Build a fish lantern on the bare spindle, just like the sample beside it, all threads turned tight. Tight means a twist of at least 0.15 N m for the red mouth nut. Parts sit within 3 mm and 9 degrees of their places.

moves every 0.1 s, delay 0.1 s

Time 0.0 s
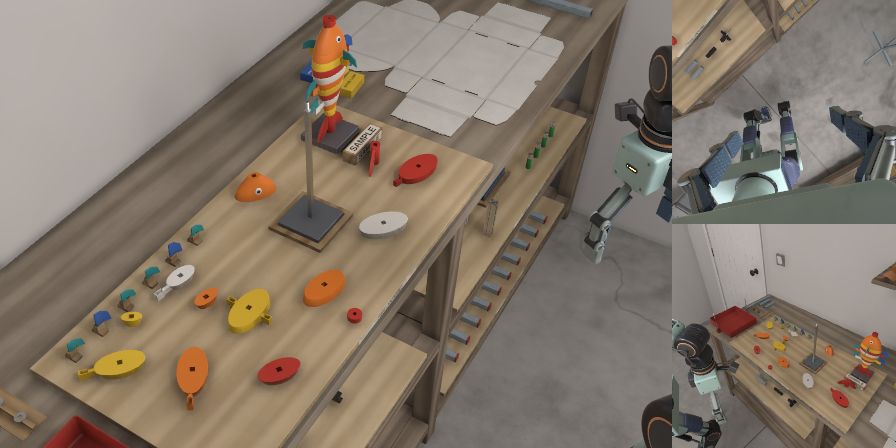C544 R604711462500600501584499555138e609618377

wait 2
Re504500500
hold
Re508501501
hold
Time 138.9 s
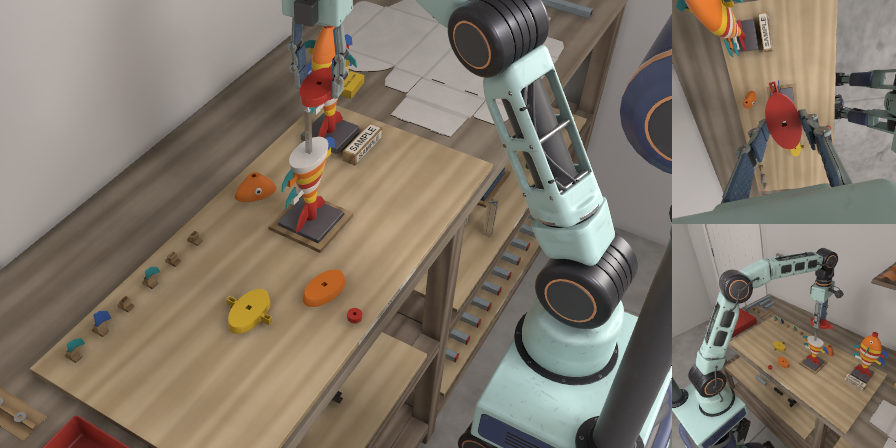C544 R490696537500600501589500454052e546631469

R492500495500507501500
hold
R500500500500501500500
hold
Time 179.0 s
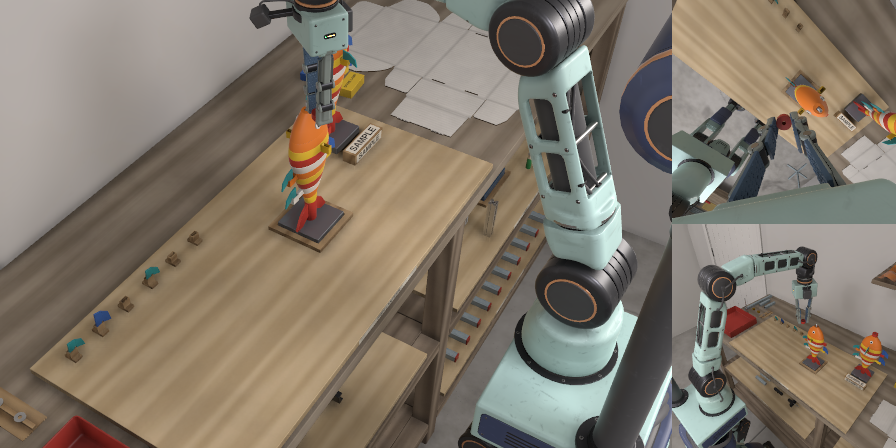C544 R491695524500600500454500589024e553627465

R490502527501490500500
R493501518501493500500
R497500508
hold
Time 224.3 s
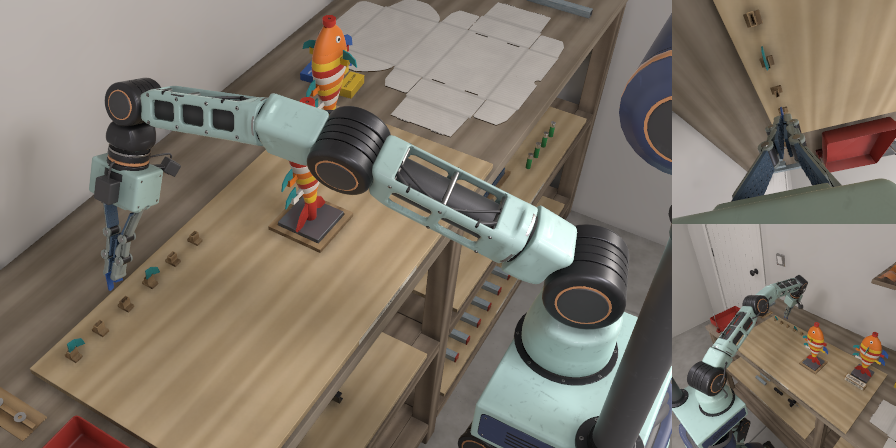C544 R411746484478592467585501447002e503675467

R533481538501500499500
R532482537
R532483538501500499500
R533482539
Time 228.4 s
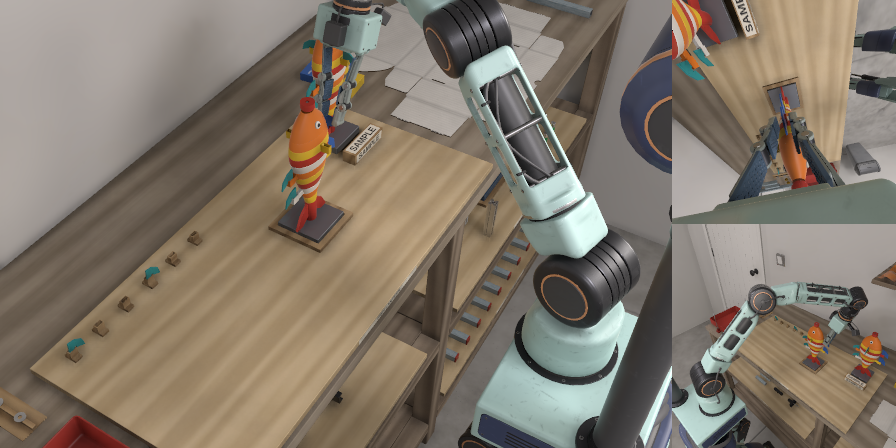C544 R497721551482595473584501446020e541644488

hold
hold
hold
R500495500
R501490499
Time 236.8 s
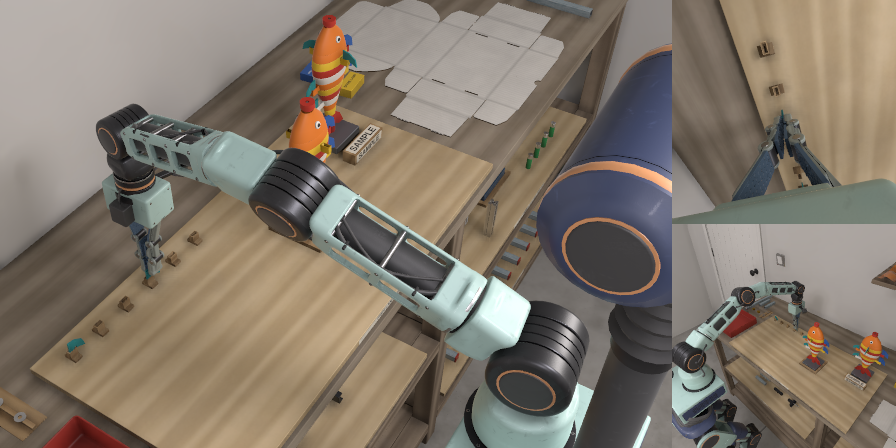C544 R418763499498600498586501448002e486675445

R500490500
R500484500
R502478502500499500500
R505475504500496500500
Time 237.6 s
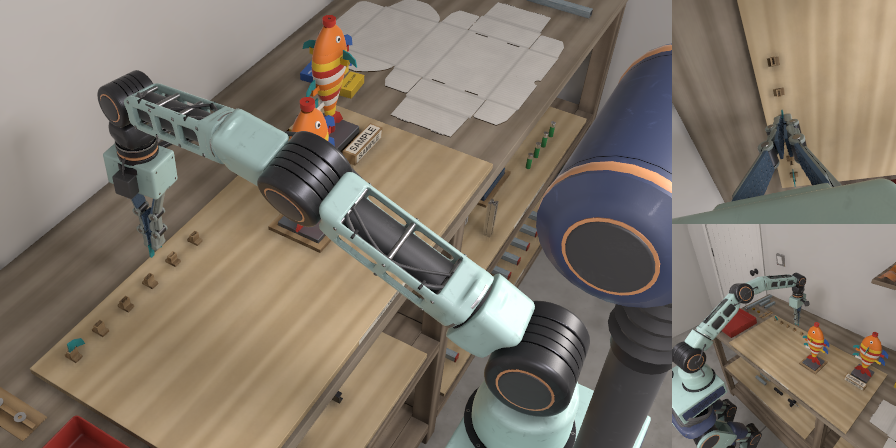C544 R424747503498600499592501460002e491667447

R524484517500481500500
R524484517500481500500
R525484519501481499500
R524484518501482499500
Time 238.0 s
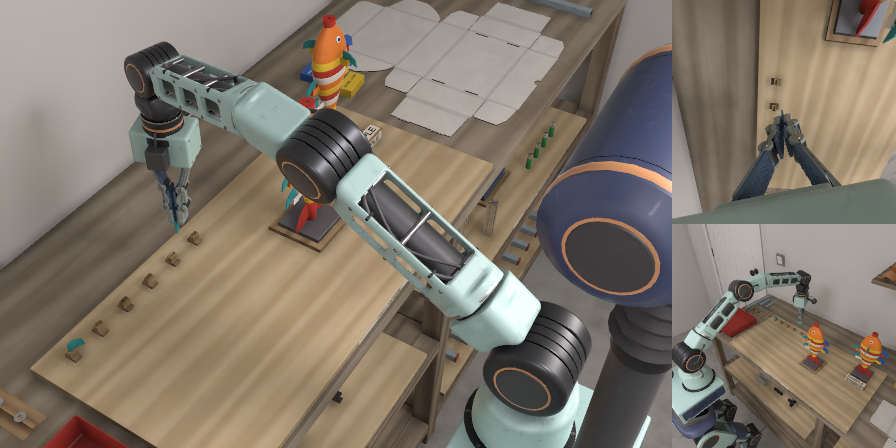C544 R434740511499600498599501487002e497661450

R524484518500481500500
R524483518500481500500
R524484518500482500500
R524484517501482500500
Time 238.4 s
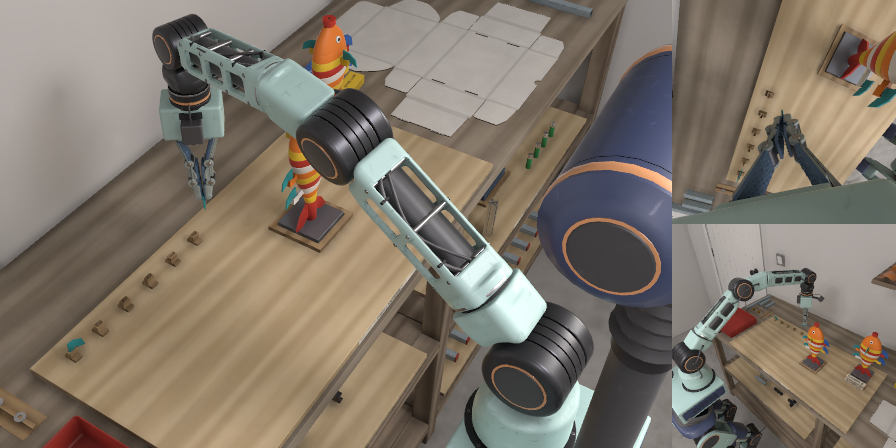C544 R444734518500600499599500512002e502657452

R525484518501481499500
R524483518501481499500
R524484518500481500500
R524484517500481500500
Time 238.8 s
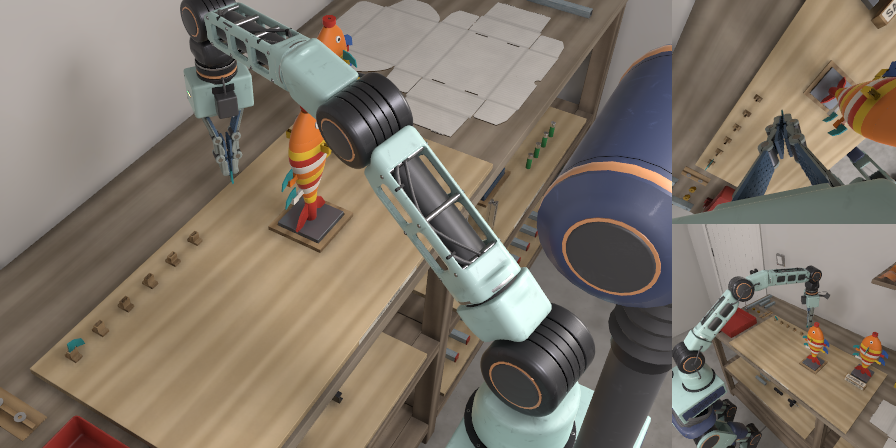C544 R456726526501600500591499543002e510653456

R524484518500481500500
R524484518500482500500
R524484518500482500500
R524484517500482500500
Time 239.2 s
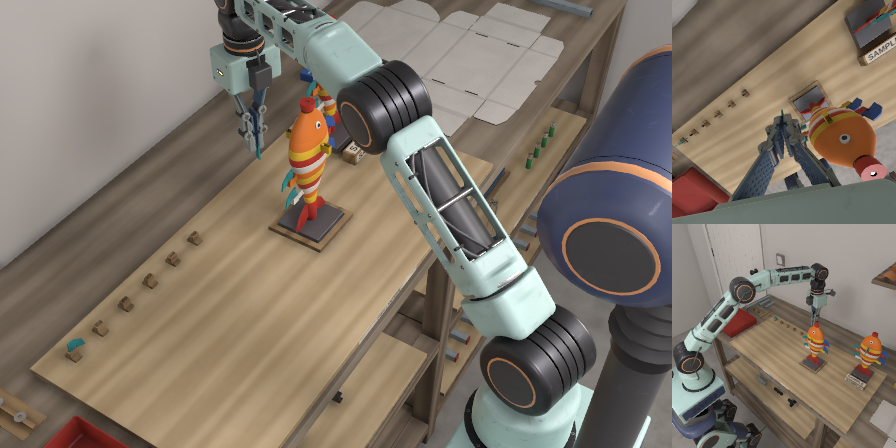C544 R465719533500600500577499564002e514652459

R522485516501482500500
R519488514501485500500
R514491511500489500500
R508494507500493500500
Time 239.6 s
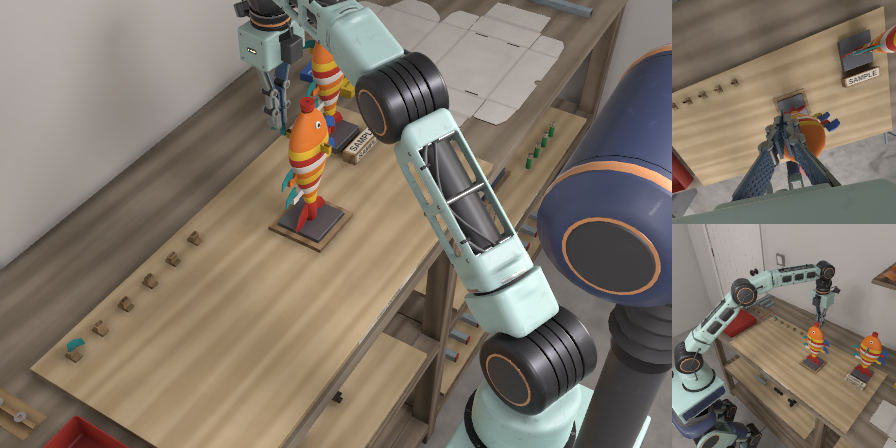C544 R476712540500600501557499582002e520651464

R504498503
hold
R500500500500500500500
hold
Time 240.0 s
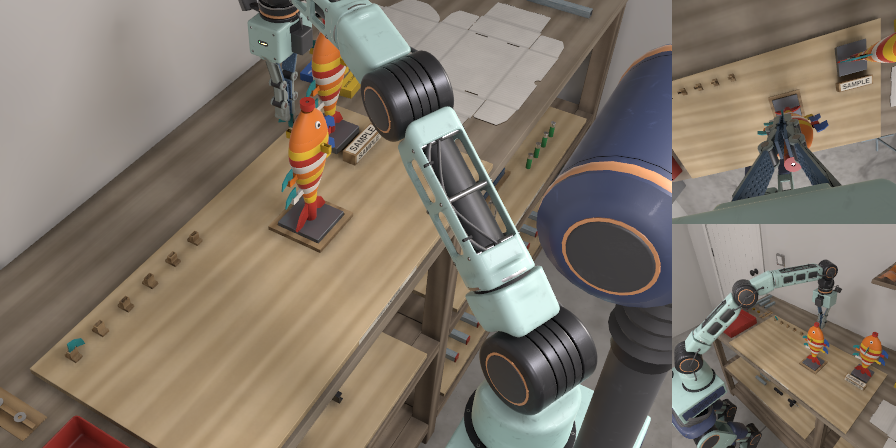C544 R477711541500600501553499585002e521651464

hold
R500501500500500501500
R500502500501500501500
R500504500501501502500
R500505500
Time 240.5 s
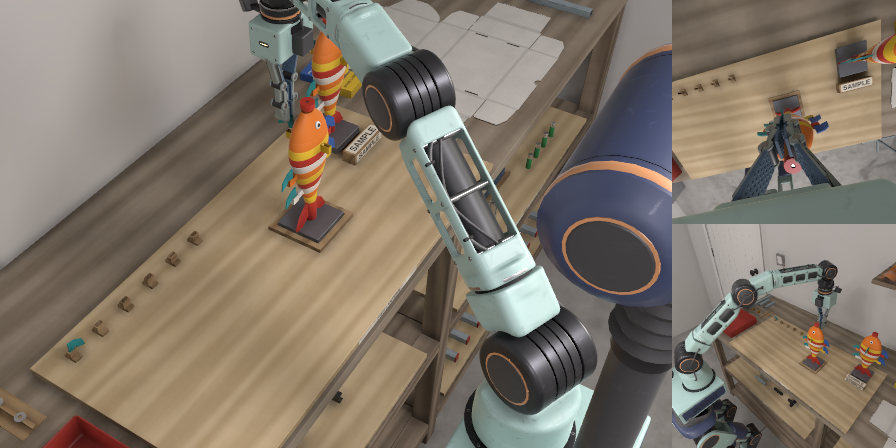C544 R477712541498600502554499584002e521650463

R501507501501500501500
R501509500
R500508499500500501500
R500506500
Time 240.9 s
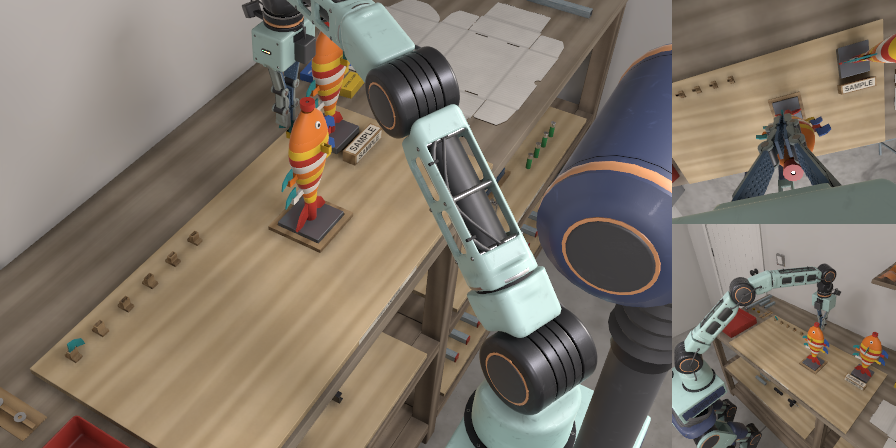C544 R478716541497600503554499584002e522649462

R500505500
R500503500500500500514
hold
hold
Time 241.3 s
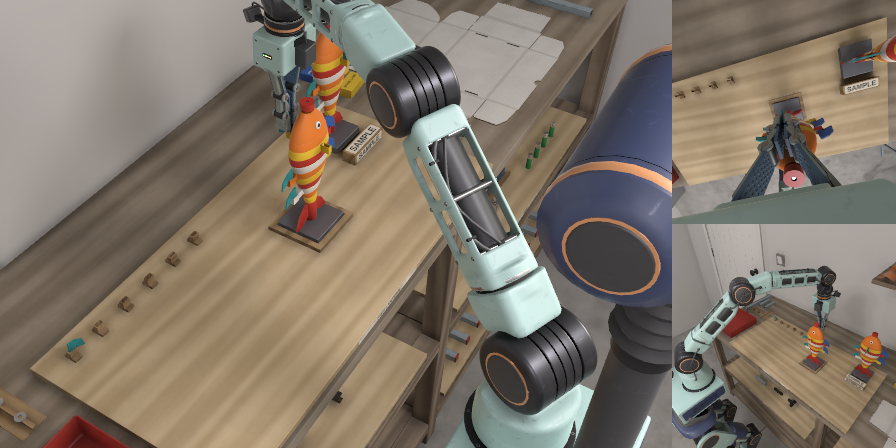C544 R478717541497600502554500584012e522648462

hold
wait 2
R500496500
R499491499
R497488496500502500500
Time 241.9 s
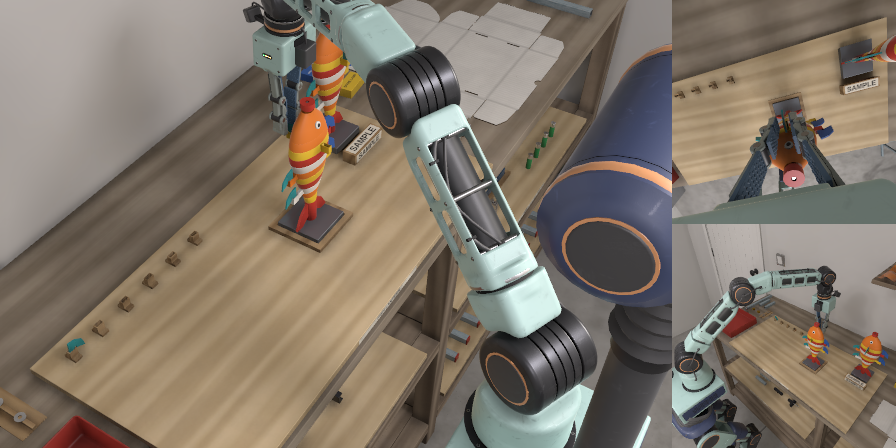C544 R478716541497600502554500584020e522648462

R492489492499504499500
R485494485499508498500
R479502479498512497500
R474510474497514497500
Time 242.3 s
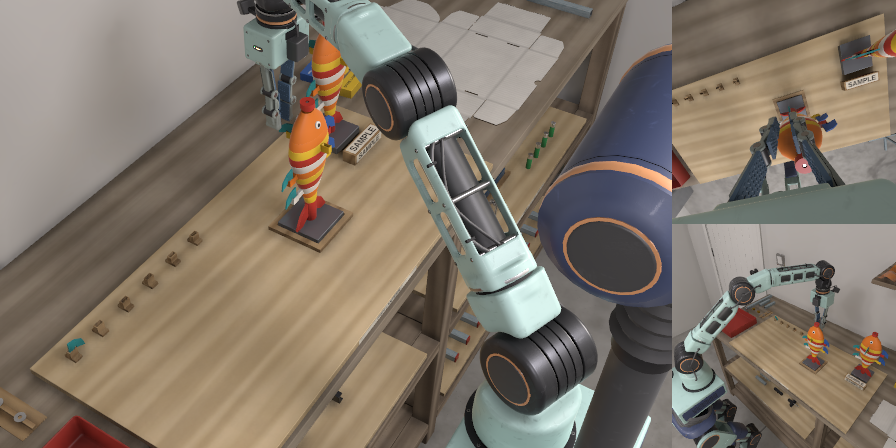C544 R473713536499600501561500579020e519649460

R471515471497516497500
R470518469496517497500
R470517469496517497505
R469517470496517497500e478513491
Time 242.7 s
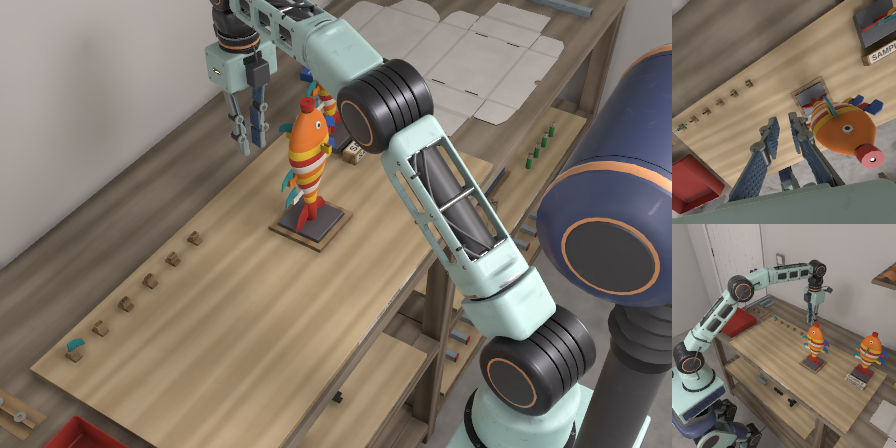C544 R462718525502600497576500565020e513651457

R468518469496517497500
R469517469496517498500
R470517470495517499500
R470517469495517499500
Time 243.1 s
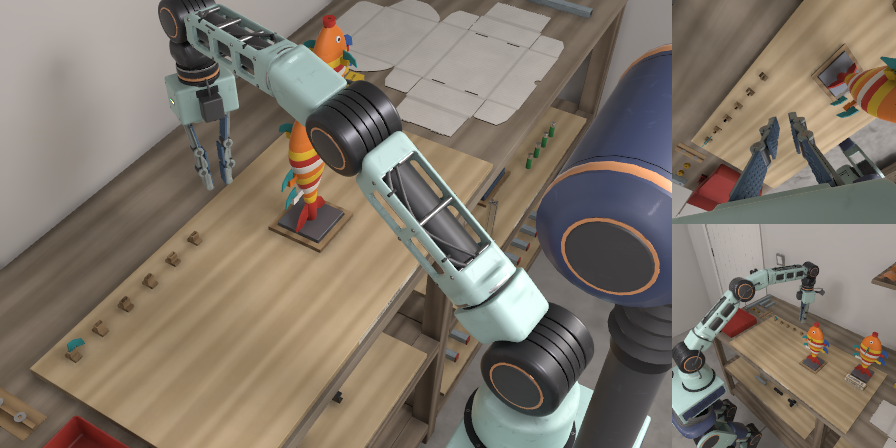C544 R446726511505599489592500540022e502658453

R468517468495518499500
R469517469495518499500
R469517470495517500500
R469517469495517500500
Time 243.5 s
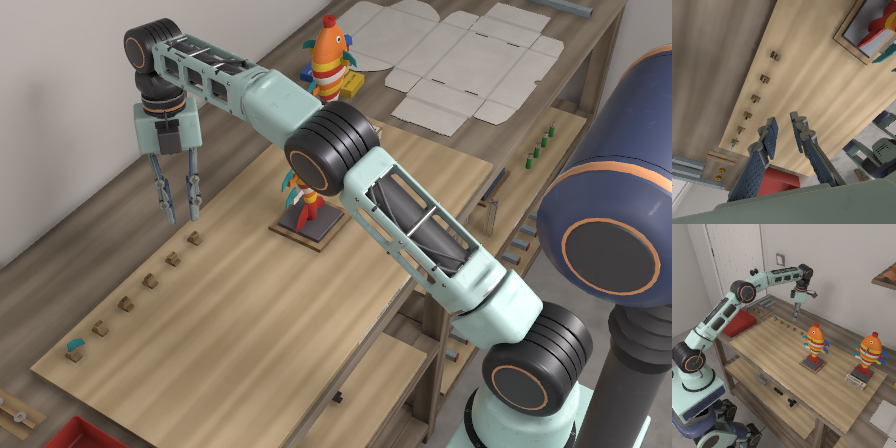C544 R433734497502598481599500515025e495665451

R469517469495517500500
R469517470496517501500
R469517470496517501500
R469517468495517501500
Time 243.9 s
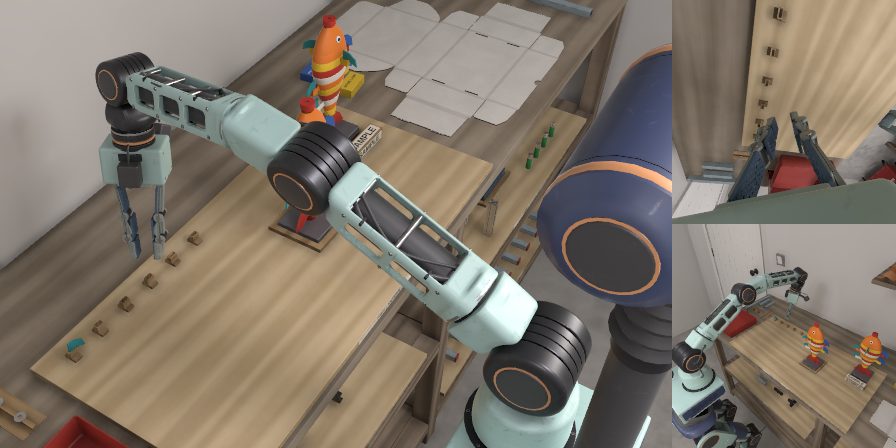C544 R419741484496597475599501489025e490669448

R469517470495517502500
R468517470495518502500
R469517470496518502500
R471516472496515502500
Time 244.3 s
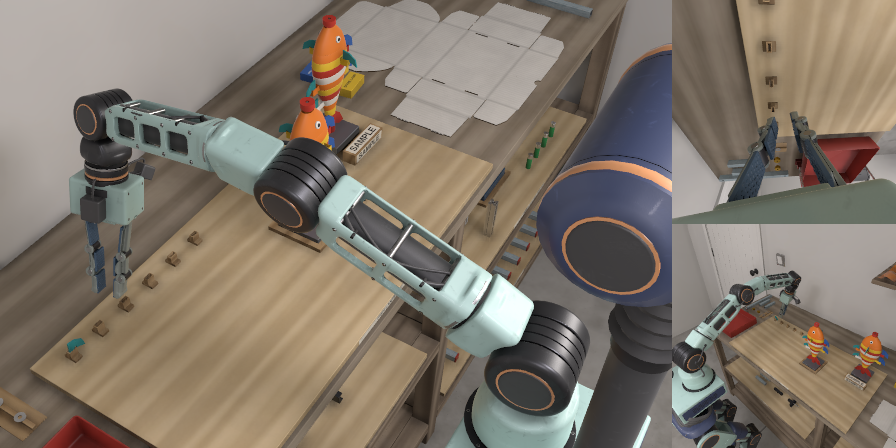C544 R405749471487595470593501463025e486672443

R476512476497513502500
R482509483498510502500
R489506489499507502500
R495502495499503501500
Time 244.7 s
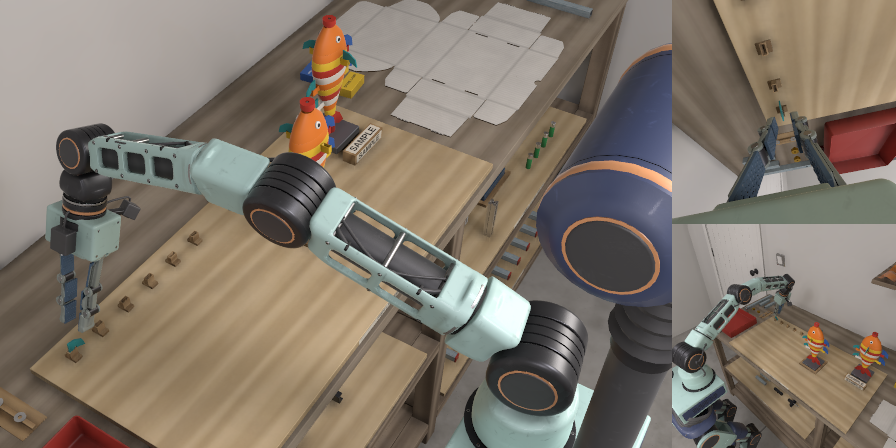C544 R395754462479593469585502448025e484673439

hold
hold
hold
R500503500
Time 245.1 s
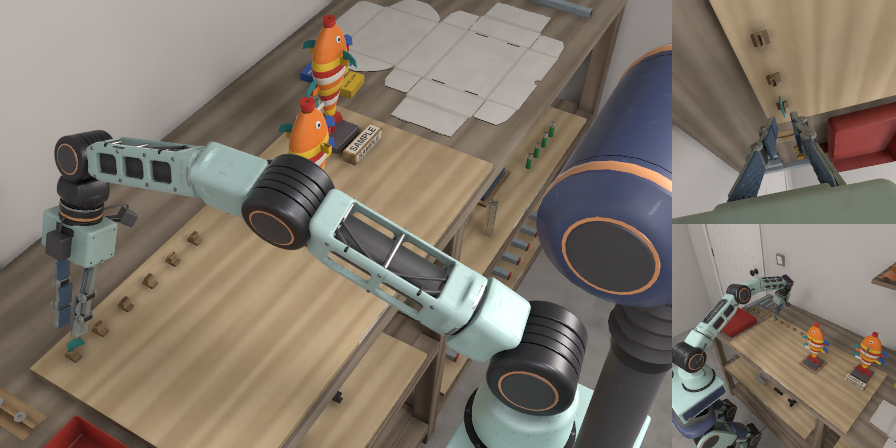C544 R395754461478593469584502446025e484673439

R500507500
R500512501499499500500
R500515501
R500515501499500500500
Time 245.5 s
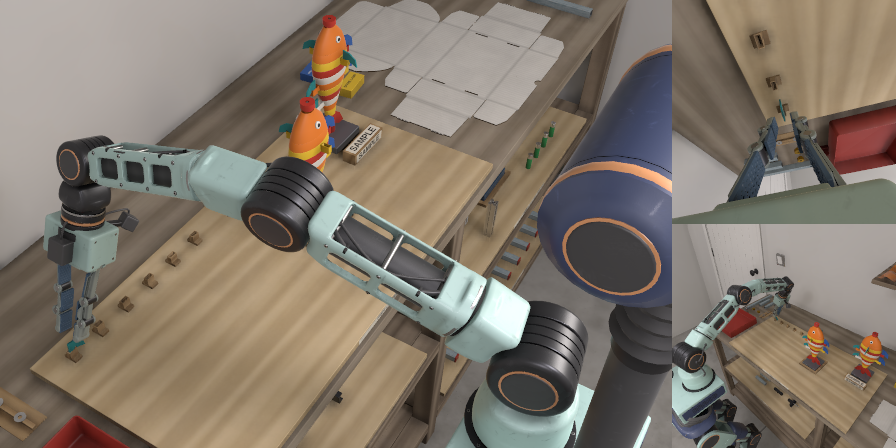C544 R394759462479592468585501447025e484676440

R500513500
R500510501
R500506500
hold
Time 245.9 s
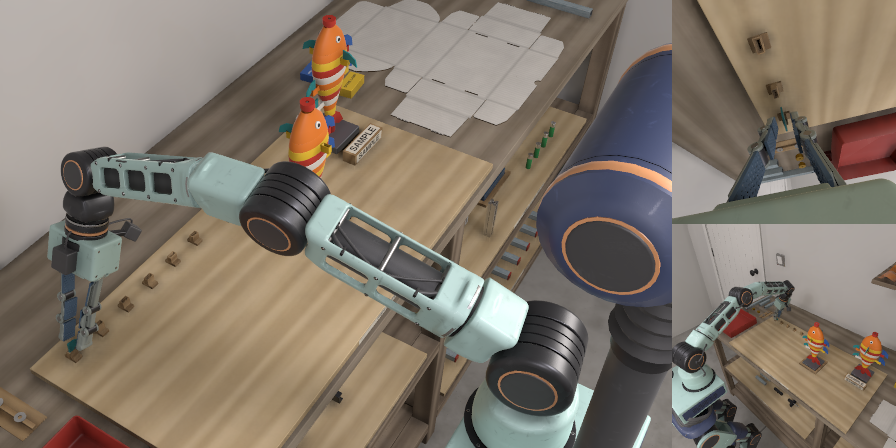C544 R394763462479592468585501447025e483678441

hold
R500499500500499500475
hold
hold
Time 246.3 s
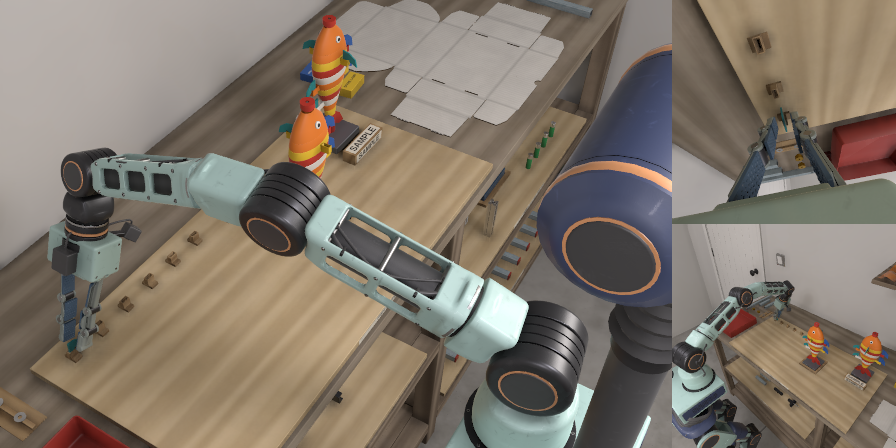C544 R394763461479592467585501448023e483678441

hold
hold
hold
hold
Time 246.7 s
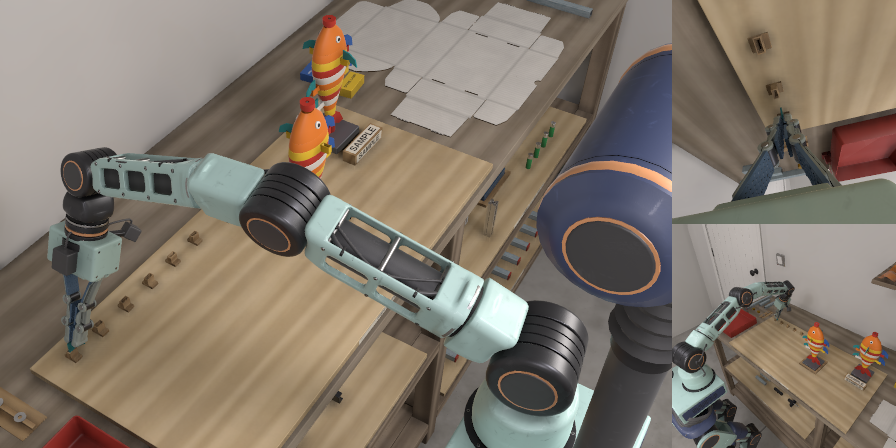C544 R395763462479592467585501448002e483678441

R500498500
R500495500
R500490500
R500484501500501500500
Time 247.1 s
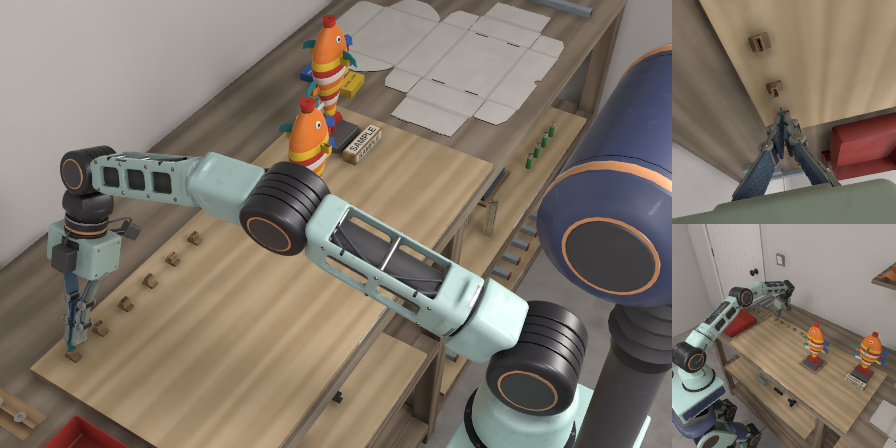C544 R395761461479592467585501448002e483677441

R504478502500502500500
R510474505500504500500
R521474509500508499500
R531476514500512499500
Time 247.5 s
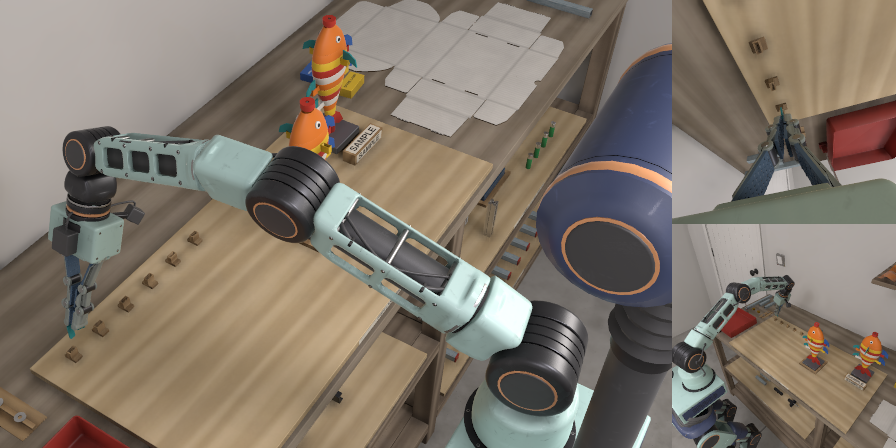C544 R399751464477592469581501442002e488666440

R540480518500515499500e528453489
R546482520500517499500e531455487
R548483521501518499500
R549483522501519499500
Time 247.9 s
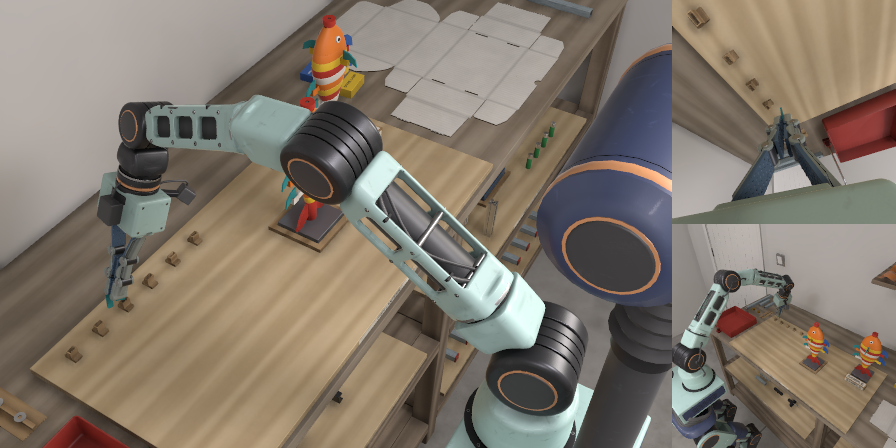C544 R418742472469592476564502423002e501646435

R549484522500519498500
R548485522500519498500
R548484522500519498500
R548483521500518498500
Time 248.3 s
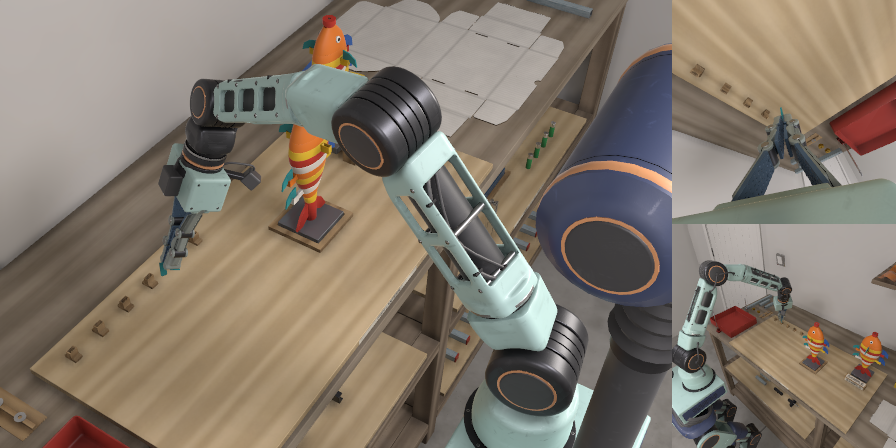C544 R439735481465592486539501408002e516633430

R549483522500519498500
R548484522500518499500
R548484522500518499500
R548484523500519498500
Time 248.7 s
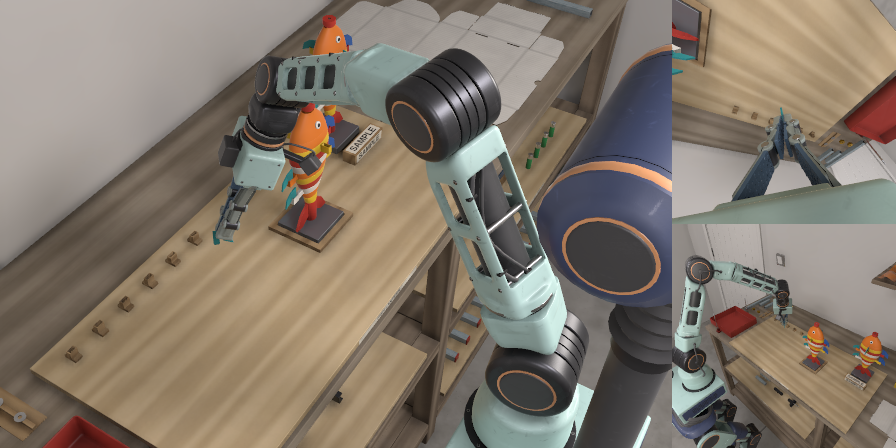C544 R461728490463593496512501401002e530626426

R547484524500519498500
R545484526500519498500
R541484532500519499500
R535484537500519499500
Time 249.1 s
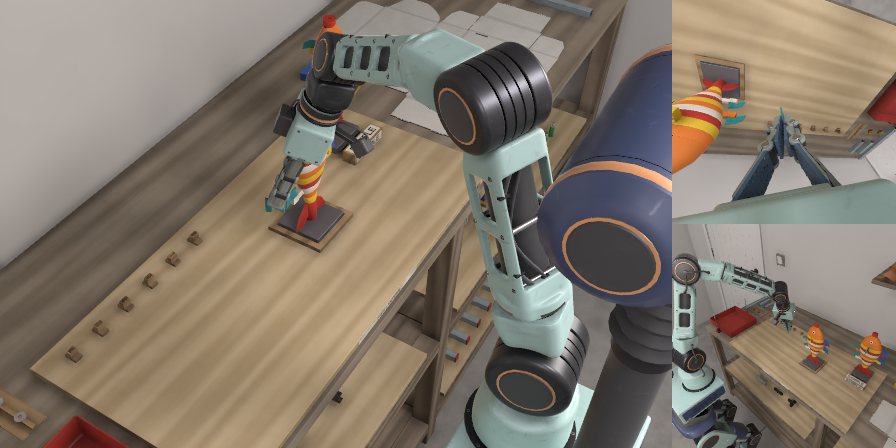C544 R478722500464593506487501401002e538622423

R531485542500519499500
R527485544500518499500
R525486542500517499500
R522488538500515499500
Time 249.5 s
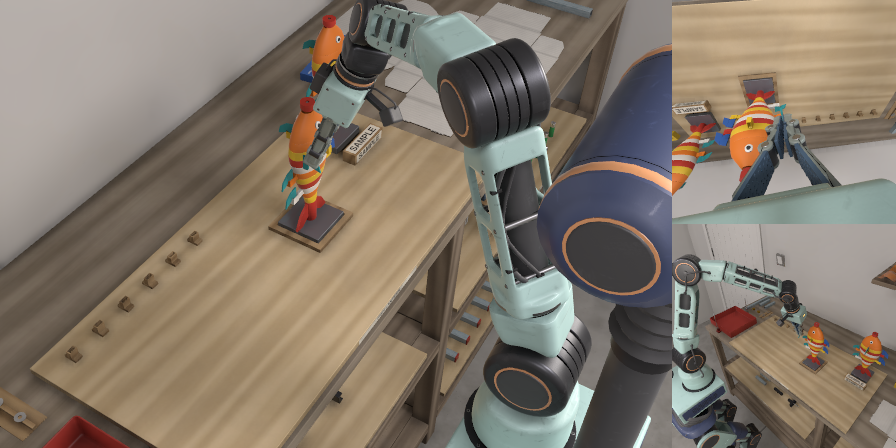C544 R494714520468594515457500410002e537623427

R516492527500511499500
R510495517501507499500
R505497509501504500500
hold
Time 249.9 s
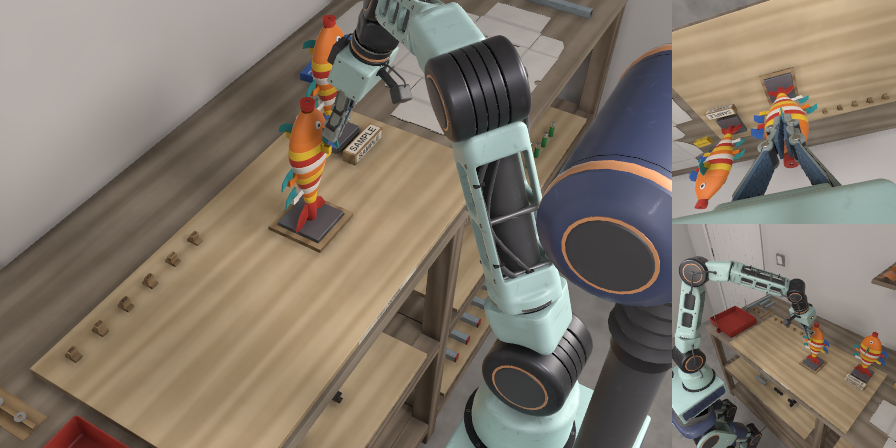C544 R499711528471594519447501415002e535625431

hold
hold
R500501499
R500502500
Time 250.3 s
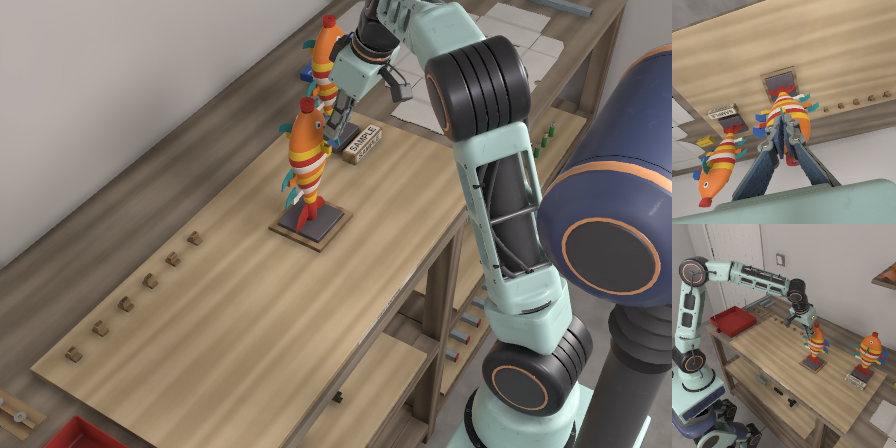C544 R499711528471594519446501416002e535625431

R500504500500499500500
R500506500
R500508500
R499508500
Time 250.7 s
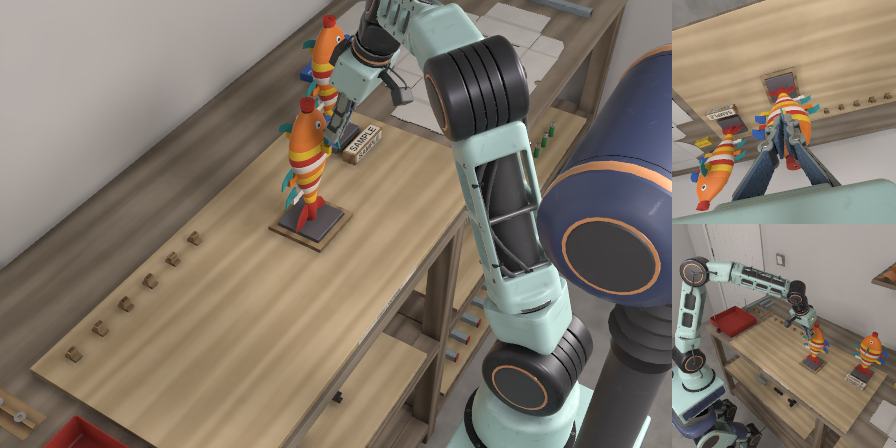C544 R499714528471594519447501415002e535625431

R499508500
R500506500
R500504500
R500502500500500500514
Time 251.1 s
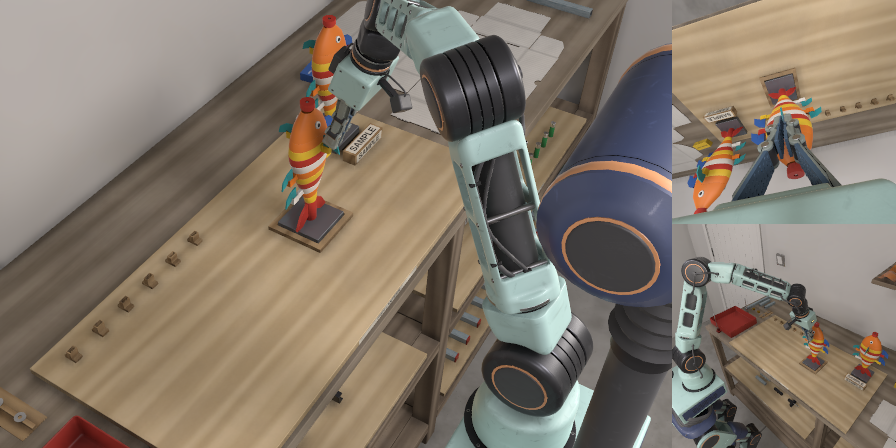C544 R499716528471594519447501415002e534626432

hold
R500501500
hold
hold
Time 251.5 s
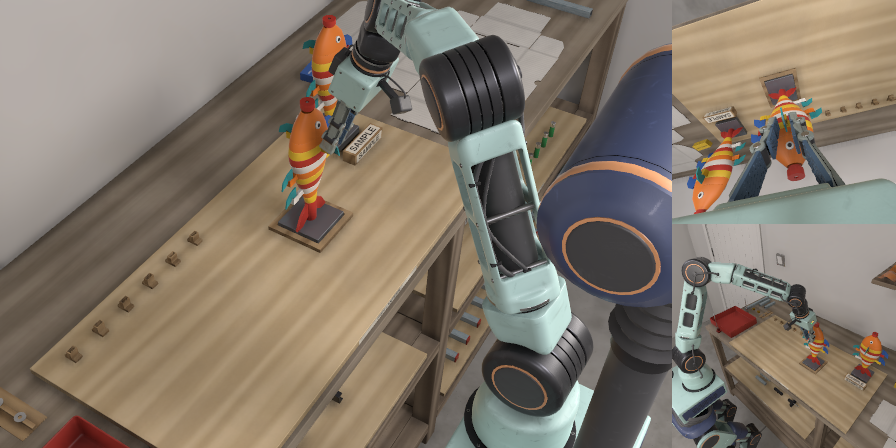C544 R499717528471594519447501415020e534626432

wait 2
R501495499
R503490498
R508481495
R513475492
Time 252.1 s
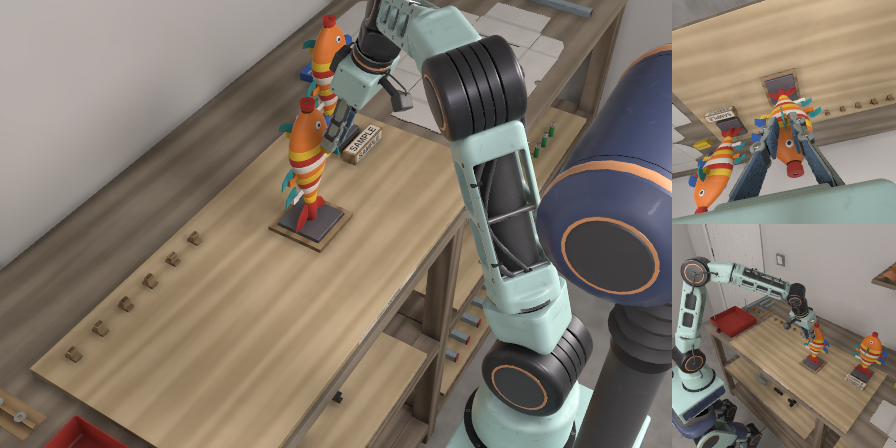C544 R500714527471594519447501415020e536624430

R520471488
R527470484500500500520
R535469479
R539471476
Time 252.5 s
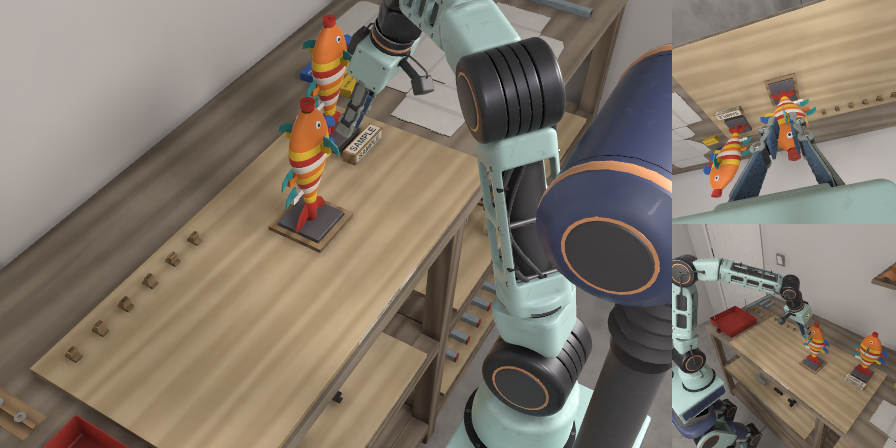C544 R509701521471594520447501415024e549620421

R536475477
R533477480
R525483485
R515490491
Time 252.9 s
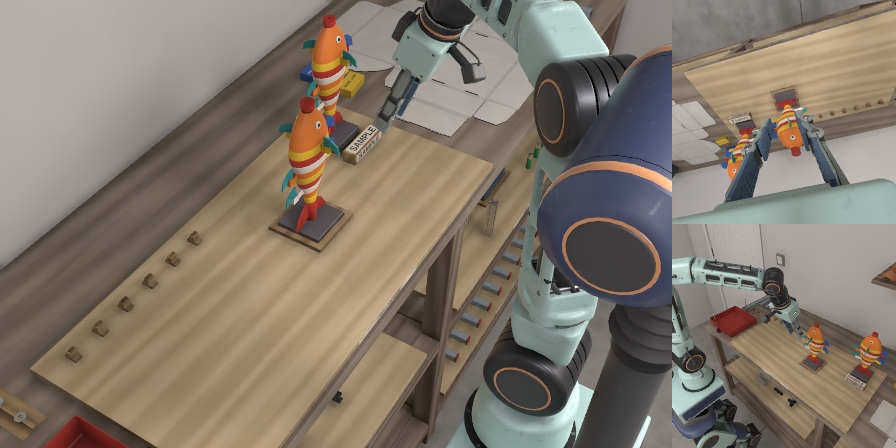C544 R524690512470593520447501415040e565618412

R506496496
hold
hold
hold
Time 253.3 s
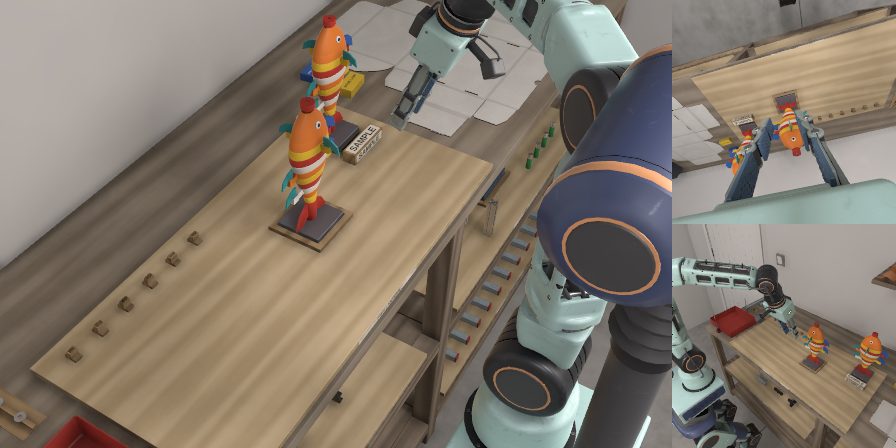C544 R527689510471594519447501415040e566618411

hold
hold
hold
hold
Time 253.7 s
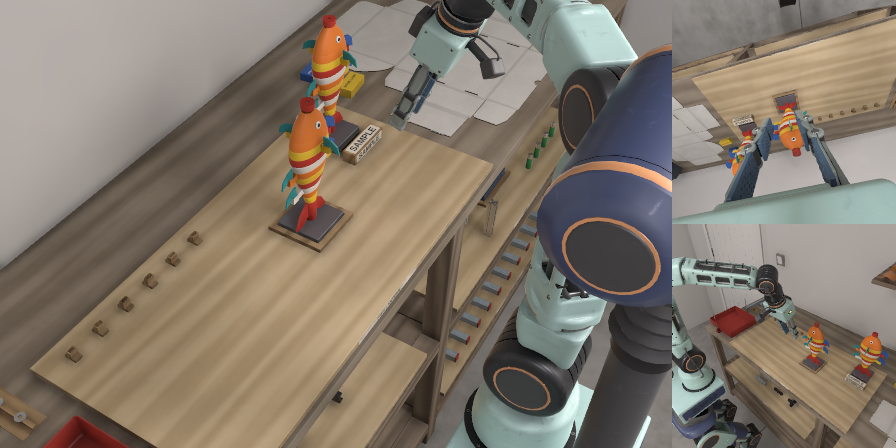C544 R527689510471594519447501415040e566618411

hold
hold
hold
hold
